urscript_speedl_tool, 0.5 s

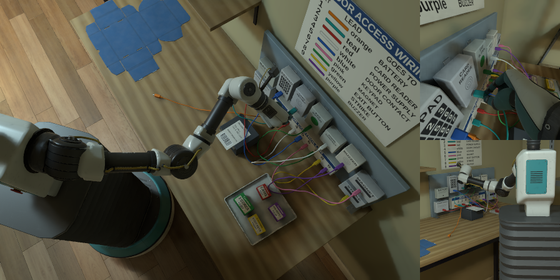R 227 1026 486, 49 82 30, 53 0 -85, 0, tips 16 41 125, 21 56 127, 7 44 65, -10 41 58, -21 40 52. Base. Camera 1216, -4 93 36, 100 5 0

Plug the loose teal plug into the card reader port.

speedl(in_tool([0.014, -0.007, 0.009, -0.02, 0.00, 0.04]), a=5)
rq_move(254)
set_thumb([0.000, 0.016, -0.011])
set_index([0.003, -0.015, -0.012])
set_middle([0.000, 0.002, -0.002])
set_ring([-0.002, 0.001, -0.001])
set_little([-0.001, 0.002, -0.002])
set_base([0.000, 0.000, 0.000])
